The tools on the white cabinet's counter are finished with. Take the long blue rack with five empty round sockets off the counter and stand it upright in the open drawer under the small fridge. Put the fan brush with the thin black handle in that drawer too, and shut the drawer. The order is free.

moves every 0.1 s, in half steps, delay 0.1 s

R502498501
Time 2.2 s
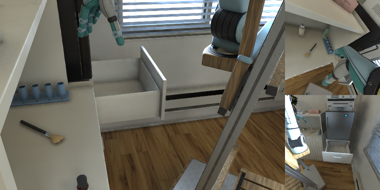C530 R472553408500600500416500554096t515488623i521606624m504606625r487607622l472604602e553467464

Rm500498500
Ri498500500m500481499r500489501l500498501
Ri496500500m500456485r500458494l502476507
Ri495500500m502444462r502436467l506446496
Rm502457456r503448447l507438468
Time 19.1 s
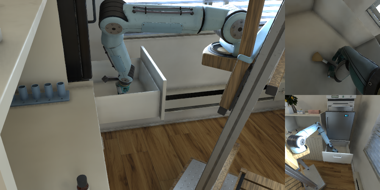C530 R471686563500600501477499597008t517530607i518564608m506543573r490540566l479539559e475557483

R503430499
R503454499
hold
hold
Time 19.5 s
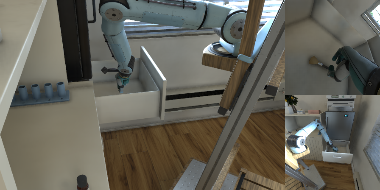C530 R472678563500600501477499597008t517531607i518564608m507543574r490540566l479539559e476548483

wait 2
Rt500499500i500500501
Rt501495506i499507509m499500507
Rt501484515i500520516m498507527
Rt498467517i502534515m498533546
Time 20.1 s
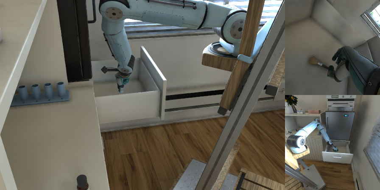C530 R472677563500600501477499597017t518525613i517572618m506543584r490540566l479539559e476548483

Rt497466511i506532507m500554542
Rt499473502i505518501m500549524
Rt499488499i505505500m503529506
Rt499494499i502503500m501515500
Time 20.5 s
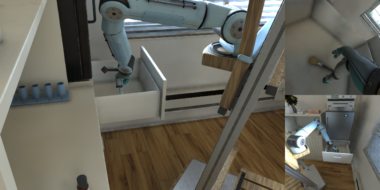C530 R472677563500600501477499597095t516490624i522603625m505597626r490540566l479539559e476548483

Ri501503499m501510499
hold
hold
hold
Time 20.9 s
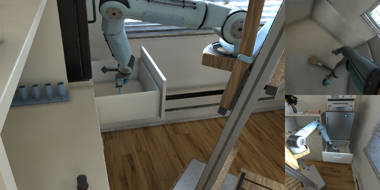C530 R472677563500600501477499597096t515488623i523603625m506606625r490540566l479539559e476548483

Re501494511
R500498500e502486526
Re503478535
R502492501t500506502i501499500m500497500e504474531
R501472496t500509502i501495500m500493500e509458518
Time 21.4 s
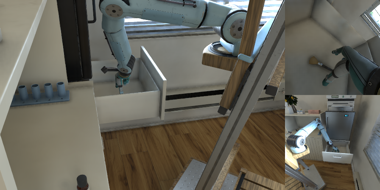C530 R471678563500600501477499597096t515488623i523603625m506606625r490540566l479539559e476545487

R502448488499498504500t500512501i501493500m500490500
R502422469499494510500t501511500i500493499m500489500
R502406446498488518500m500489500
R502402420497486527500i500495499m500489500
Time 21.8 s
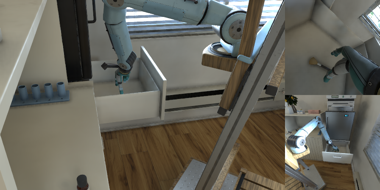C530 R471669560497600500476499597077t515502627i524593626m506595625r490540566l479539559e480532488

R502408401496484530500t500502498i500493499m500489500
R500416388497482533500t499505500i500491500m500489501e540418457
R500422382497482533500t499508500i500489500m500490500e537432441
R497428379500484532500t500510500i500494500m500495500e536446426
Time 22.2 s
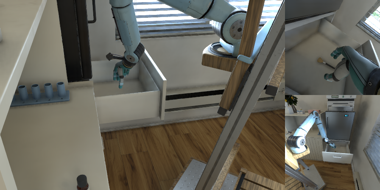C530 R470653544480598498467495594061t515506624i524584625m506581625r490540566l479539559e486517481

R495430378502488530500t500510500i500495500m500496500
R493432377505490529500t500504500i500496500
R492430375508492526500t500503500i500497500
R490430376509494524500t500502500m500498500r500500499
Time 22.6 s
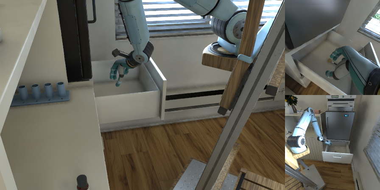C530 R469642523463593498462487591046t515516624i524577625m506576625r490540566l479539559e494509465

R490430376509496522500t500507499i500497500m500497499r500500497l500500498
R487430377508498520500t500501500i500499500m501500500r501500500l501500500e591456381
R483430378509500516500r500500501l500500501
R478428378508502513500i500501500m500502500
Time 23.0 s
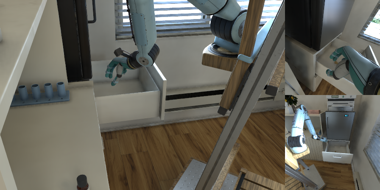C530 R466630503452588502462477590040t515519624i524575625m506574625r490540565l479539559e508502445

R473428381509502511500i500501500
R467430381508502509500e598452449
R458434382506502506500e582456471
R446436386503504503500e554458502
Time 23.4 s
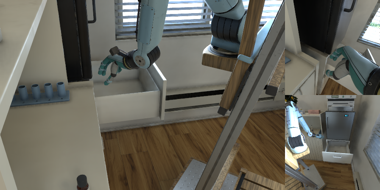C530 R460618483447584507464470589043t515518624i524576625m506576625r490540566l478539560e525494434

R434440391502506501500e537466510
R421444399499508496500e517478512
R407450407498510493500
R395456418497512490500
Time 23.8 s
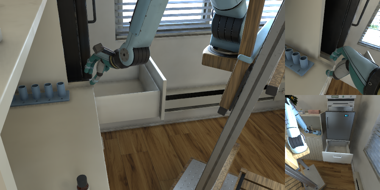C530 R448608465447584509467470590043t515518624i524576625m506576625r490540566l478539560e529489436

R386462427496514486500
R378468437495514484500
R374474448493516483500
R375486464493516483500
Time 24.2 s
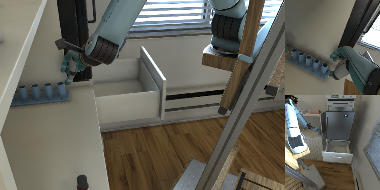C530 R429602453455588512473474593043t515518624i524576625m506576625r490540566l478539560e520494439

R384496475494514485500
R408508492495510490500
R436516501e454548505
R465512505499502497500
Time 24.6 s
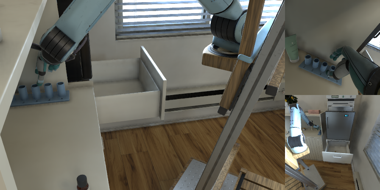C530 R411602450463592513479479595043t515518624i524576625m506576625r490540566l478539560e508504442

hold
hold
hold
R502500501
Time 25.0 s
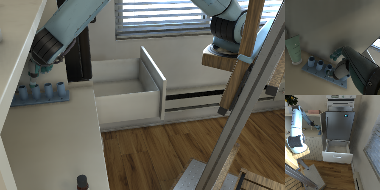C530 R407604450464593513479479596043t515518624i524576625m506576625r490540566l478539560e507506442

R503512503499498502500
R502524507
R503536510
R502540507
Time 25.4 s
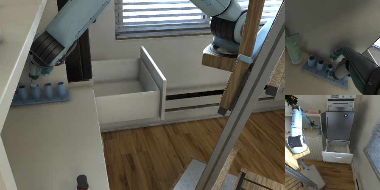C530 R407607451464592512478479595043t515518624i524576625m506576625r490540566l478539560e506507442

R502542505
R502538501
R502524501
hold
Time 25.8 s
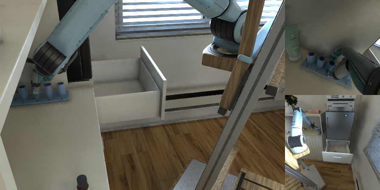C530 R407614451464592512478479595043t515518624i524576625m506576625r490540566l478539560e504511440

hold
Rt500502500i500499500m500499500
Rt500505500i500495500m500496500
hold
Rt500505500i500495500m500496500
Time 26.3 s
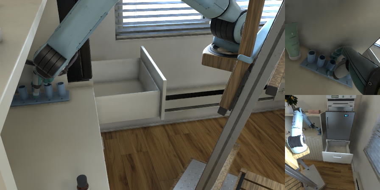C530 R407615451464592512478479595038t515520624i524573625m506574625r490540566l478539560e504511440

Rt500504500i500495500m500496500
Rt500504500i500495500m500496500
Rt500504500i500495500m500496500
Rt500504500i500495500m500496500
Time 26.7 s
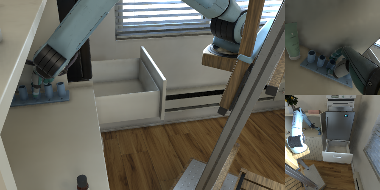C530 R407615451464592512478479595028t515525624i524567625m506569625r490540566l478539560e504511440

Rt500504500i500495500m500496500
Rt500504500i500497500m500496500
Rt500499500i500501500m500496501
Rm500496500
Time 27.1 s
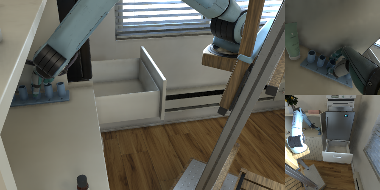C530 R407614451464592512478479595023t515527625i524565626m506564626r490540566l478539560e504511440

Rt501511497i499493498m500497498r500500499l501500499
Rt502522493i498488497m500493496r500500497l501500497
R503496499t501519495i499490498m500494497
R503484499t501519494i499490497m500493497r500500497
R504470495t501520494i499489497m500492497r500500497l501501497
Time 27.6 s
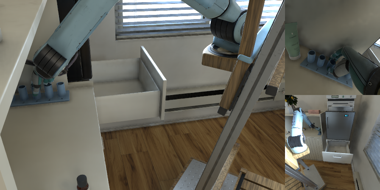C530 R407615451464592512478479595019t516529624i524563626m506564625r490540563l479539557e504511440

R504458493t502522493i498489496m499491496e516478501
R504456493t504523492i498489496m499490495r500500497
R504464495t504525491i498488496m499489495r500500497l500500498
Rt505527490i498487496m500488495l500500498
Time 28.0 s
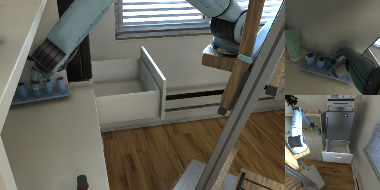C530 R408609450464592512478479595018t514529624i524562625m506563624r490540560l479540555e506508441

Rr500501497l500500498
Rl500501498
Ri497487495
hold
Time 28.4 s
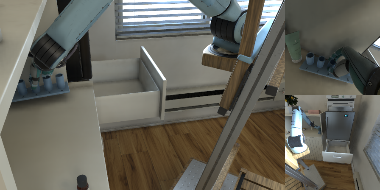C530 R408607450464592512478479595018t514530624i524562625m506563625r490541557l479540552e506507441

R514494503r500501499l500501499
R536490506498498499500
R565484514497498497500
R594478522498498495500r499502499
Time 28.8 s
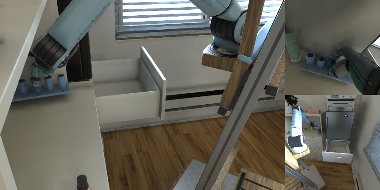C530 R411607450464593511478480595018t514530624i524562625m506563625r490542556l478542551e509503442

R617476529498500495500e565426514
R629476531498500493500e573422516
R633476537496500492500e575424522
R633476544496502492500t506528489
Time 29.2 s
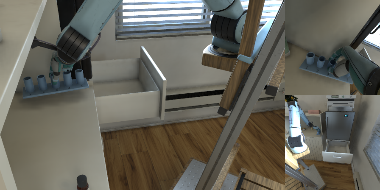C530 R430604455466594510477482596018t514530624i524562625m506563625r490543556l478542551e520491444

R633478550496502492500
R632480554498502493500
R628484563498504493500
R623488572498506493500
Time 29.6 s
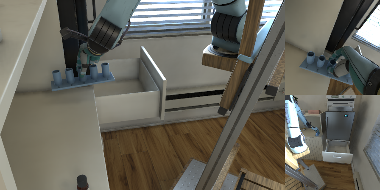C530 R452601463470595508477485596018t516530624i524562625m506563625r490543556l478542551e532479451

R615492584500508494500e553456542
R605498593500508494500e546464539
R591506603500510494500
R577514613499512496500t504527490
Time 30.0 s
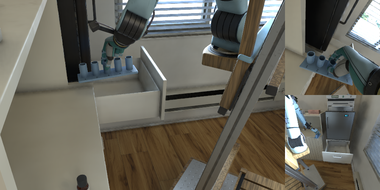C530 R471600477473596508480486597018t516530624i524562625m506563625r490543556l478542551e541473458

R562524621501512496500
R548530626501512496500
R532538629503512497500
R519544629503512497500
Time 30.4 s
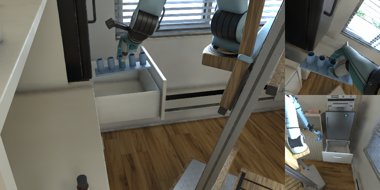C530 R481604497476597510486487598018t516530624i524562625m506563625r490543556l478542551e537473462

R506550629503510499500e418542506
R496554628
R489558625500506500500
R483560623
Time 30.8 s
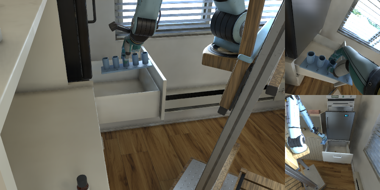C530 R481613519477597512491485599018t516530624i524562625m506563625r490543556l478542551e522481465

R479562622501504503500
R476564621501502504500
R472568617500500506500
R469570616499498508500
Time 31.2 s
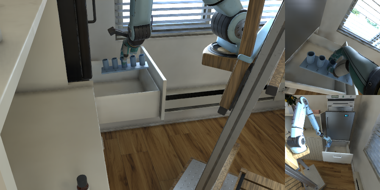C530 R478624540477596513493485599018t516530624i524562625m506563625r490543556l478542551e505492478

R467572615499498508500
R467572615499496508500
R466574613497496508500
R466576611497494508500
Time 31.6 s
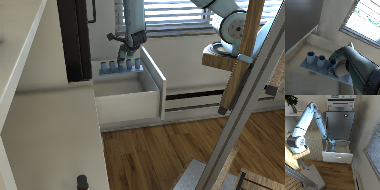C530 R472637559473596512493486599018t516530624i524562625m506563625r490543556l478542551e494504499

R467580607499494508500
R469586602499494508500
R470594593499494508500
R473602586497494508500
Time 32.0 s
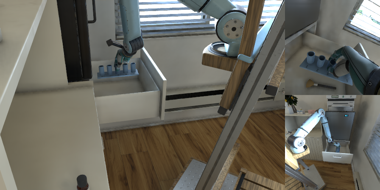C530 R467652577470595510490487599018t516530624i524562625m506563625r490543556l478542551e490519519

R478608571497496508500
R482612553498496506500
R486600533e484608545
R492580518e483586526
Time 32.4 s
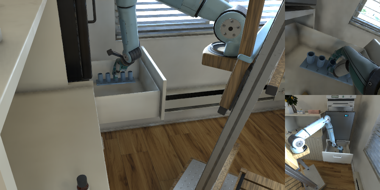C530 R463671589466594507488488599018t516530624i524562625m506563625r490543556l478542551e487538532

R496552507501500503500
R499526502
hold
hold
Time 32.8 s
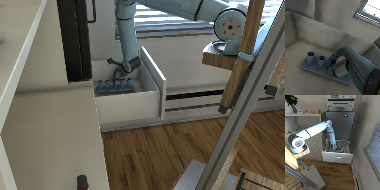C530 R463680591465594507488488598018t516530624i524562625m506563625r490543556l478542551e486545533

hold
hold
hold
R499496497
hold
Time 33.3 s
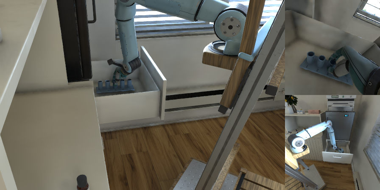C530 R463680591465593508488488598018t516530624i524562625m506563625r490543556l478542551e486545533

hold
hold
R500498500
R500502500
R501506498
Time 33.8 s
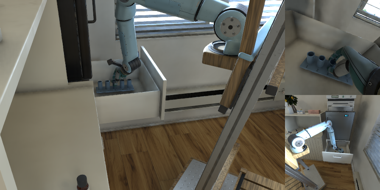C530 R462680590465593508488488598018t516530624i524562625m506563625r490543556l478542551e486546533

R501508498
R501510498t503526490
R503510499
R503512499
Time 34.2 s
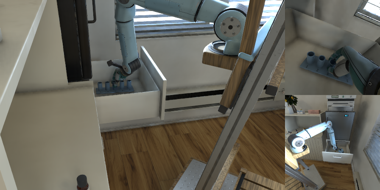C530 R462682590465593508488487598018t515530624i524562625m506563625r490543556l478542551e485548533

R501496498
hold
R503496499
hold
